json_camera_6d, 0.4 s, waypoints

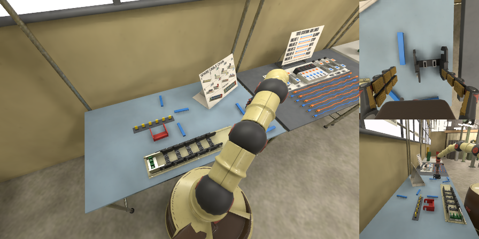R 579 -101 1091, 0 60 80, 95 -24 19, 125. Base. Camera 1733, 0 -59 -81
{"arm": {"position": [0.579, -0.101, 1.091], "rotation": [-0.308, -0.764, 0.568, 0.951, -0.245, 0.187], "gripper": 0.125}, "base": [0.000, 0.000, 0.000]}

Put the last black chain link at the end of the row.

{"arm": {"position": [0.613, -0.114, 1.118], "rotation": [-0.366, -0.749, 0.553, 0.931, -0.297, 0.213], "gripper": 0.125}, "base": [0.000, 0.000, 0.000]}
